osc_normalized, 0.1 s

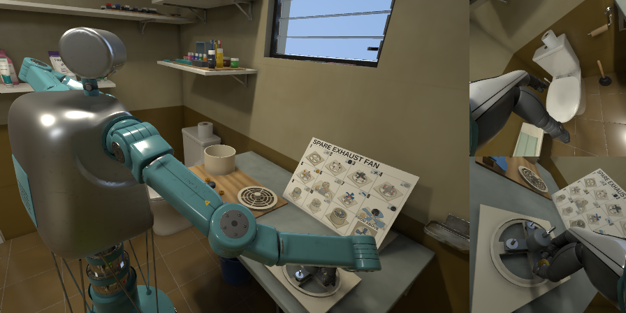R 357 -664 41, 0 1 -100, 86 51 0, 14, tips 22 25 124, 22 55 122, 6 53 124. L 365 446 157, 0 0 -100, -91 -42 0, 96, tips 15 12 123, 21 -106 124, 4 -106 125. Base. Camera -194 -767 627, 69 59 -42, 66 -75 4

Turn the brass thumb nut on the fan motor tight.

[0.000, 0.000, 0.000, 0.000, 0.000, 0.000, 0.58, -0.008, -0.081, 0.017, 0.004, 0.058, 0.008, 0.002, 0.072, 0.013, 0.000, 0.000, 0.000, 0.000, 0.000, 0.000, -1.00, 0.000, 0.000, 0.000, 0.000, 0.000, 0.000, 0.000, 0.000, 0.000, 0.000, 0.000, 0.000]
